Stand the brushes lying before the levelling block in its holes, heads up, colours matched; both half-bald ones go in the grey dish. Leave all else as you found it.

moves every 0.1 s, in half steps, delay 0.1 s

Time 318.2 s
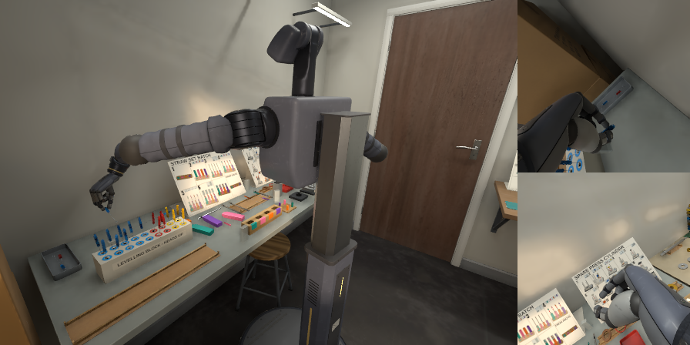C519 R558562606411542483481500598005t515532625i515561625m507543574r490540566l479539559e638568521 L344607458508599494569499573000t515464624i516443626m506456572r490460564l479461557e407539416

L489426427535498481500
L498438432545496476500
L505448439552496475500
L514456444554494474500
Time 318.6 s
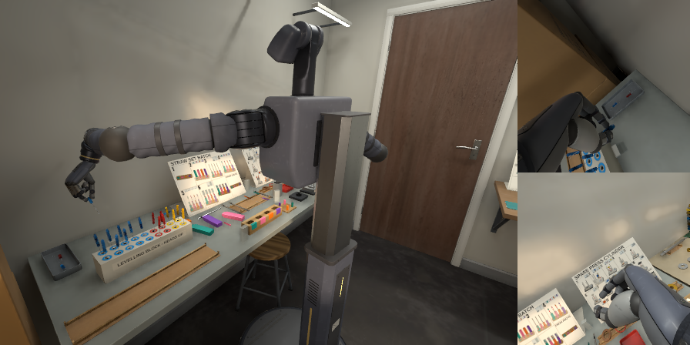C519 R558562606411542483481500598005t515532625i515561625m507543574r490540566l479539559e638568521 L342592444522595520565470570000t515464624i516443626m506456572r490460564l479461557e409533395

L521462448556490476500
L528466453557488480500
L534466455556484484500
L541468456555480489500
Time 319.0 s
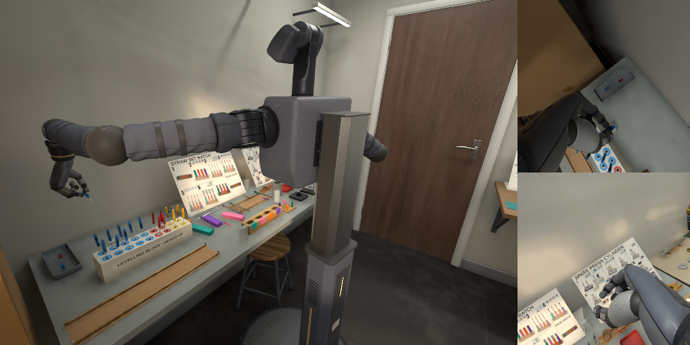C519 R558562606411542483481500598005t515532625i515561625m507543574r490540566l479539559e638568521 L348583435533575558553435554000t515464624i516443626m506456572r490459564l479461557e417531376

L548472460555478494500
L556476465551476501500e581458400
L561478470547474509500e589458408
L567482478540474519500
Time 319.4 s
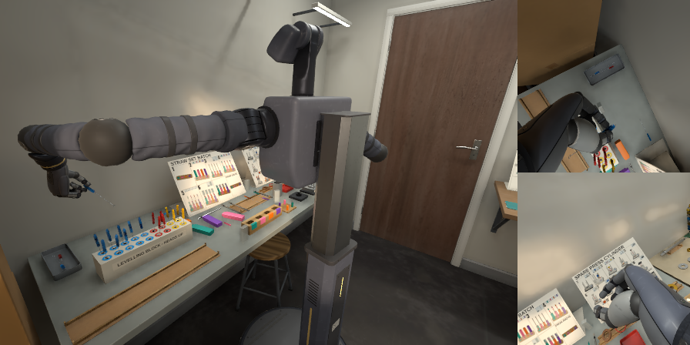C519 R558562606411542483481500598005t515532625i515561625m507543574r490540566l479539559e638568521 L358576428522546586545417533000t515464624i516443626m506456572r490459564l479461557e433522355

L570486484532476527500
L569492491524480533500
L566496497517484541500
L561500503511488546500
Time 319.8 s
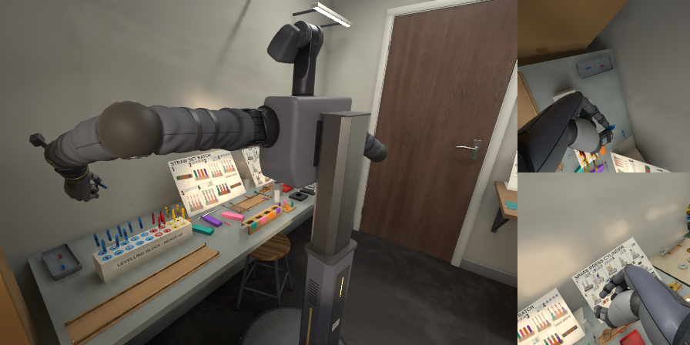C519 R558562606411542483481500598005t515532625i515561625m507543574r490540566l479539559e638568521 L371572426499528596559422524000t515464624i516443626m506456572r490459564l479461557e454516342

L557504507507492548500
L551506513504496548500
L549508516503500549500
L546514519499504551500
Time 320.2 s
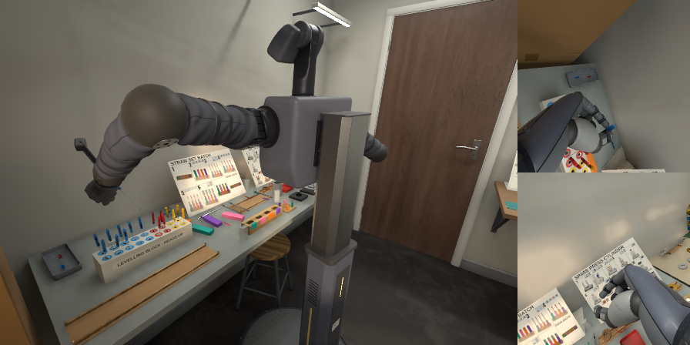C519 R558562606411542483481500598005t515532625i515561625m507543574r490540566l479539559e638568521 L383572427485521597581447524000t515464624i516443626m506456572r490459564l479461557e459507342

L544520523496506554500
L545532526496508554500e456534511
L543544527496510551500e442550517
L536562529495508537500e429556529
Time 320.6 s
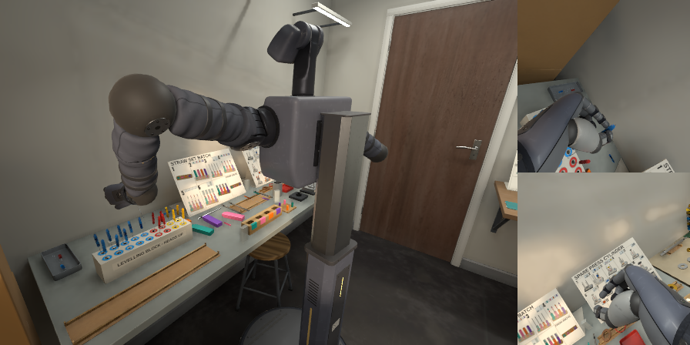C519 R558562606411542483481500598005t515532625i515561625m507543574r490540566l479539559e638568521 L393578432483517597596482521000t515464624i516443626m506456572r490459564l479461557e450512345

L528574526495504523500e425560539
L515568517497502511500
L506550508
L503528503
